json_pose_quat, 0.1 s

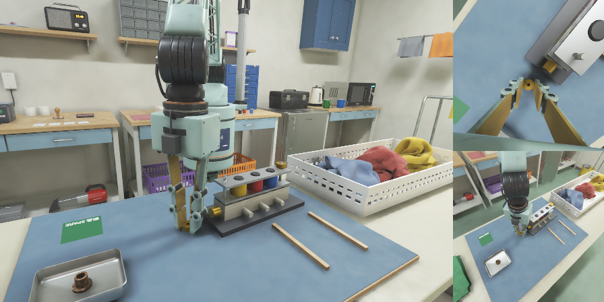R 768 -413 43, 0 0 -100, 81 58 0, 27. Base. Camera 1240 -587 354, -83 47 -29, 49 87 3
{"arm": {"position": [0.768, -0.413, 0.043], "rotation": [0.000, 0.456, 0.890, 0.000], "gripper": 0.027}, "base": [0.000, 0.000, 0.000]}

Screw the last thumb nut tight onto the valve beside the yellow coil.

{"arm": {"position": [0.768, -0.414, 0.057], "rotation": [0.000, 0.368, 0.930, 0.000], "gripper": 0.025}}
